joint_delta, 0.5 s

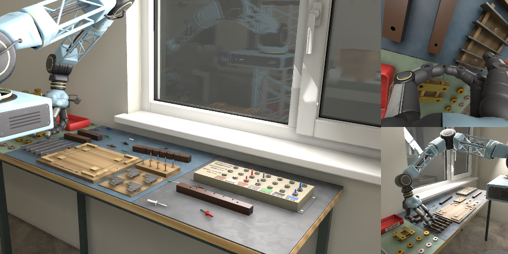R joints 2 69 55 100 -57 61 -122, 544 368 28, -23 -9 -97, -91 -32 25, 0, tips 0 -12 157, 30 96 176, 0 8 160, -30 97 176. Torso joints 513. Camera -449 -945 509, 80 53 -27, 55 -83 2

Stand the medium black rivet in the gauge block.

R607441492581531462578500t500504498i500498501m500492495r500500500
